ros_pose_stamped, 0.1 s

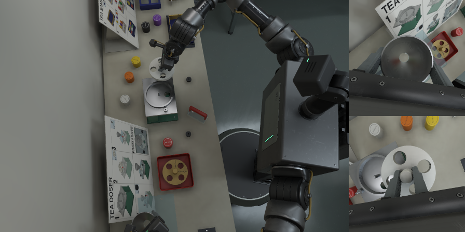R 596 -232 1018, 37 2 -93, 7 -100 0, 24. L 518 439 1112, 36 -25 -90, -56 -83 0, 89. Camera 410 365 2114, 7 -32 -95, -98 -18 -2
right_pose: {position: {x: 0.5959, y: -0.2318, z: 1.0185}, orientation: {x: -0.982, y: -0.036, z: -0.188, w: 0.005}}
right_gripper: {position: 0.0243}
left_pose: {position: {x: 0.5180, y: 0.4395, z: 1.1116}, orientation: {x: 0.932, y: -0.284, z: 0.216, w: 0.067}}
left_gripper: {position: 0.0886}

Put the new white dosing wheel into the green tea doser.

right_pose: {position: {x: 0.5941, y: -0.1775, z: 1.0205}, orientation: {x: -0.982, y: -0.034, z: -0.188, w: 0.005}}
right_gripper: {position: 0.0125}
left_pose: {position: {x: 0.5173, y: 0.4391, z: 1.1129}, orientation: {x: 0.932, y: -0.284, z: 0.215, w: 0.067}}
left_gripper: {position: 0.0739}
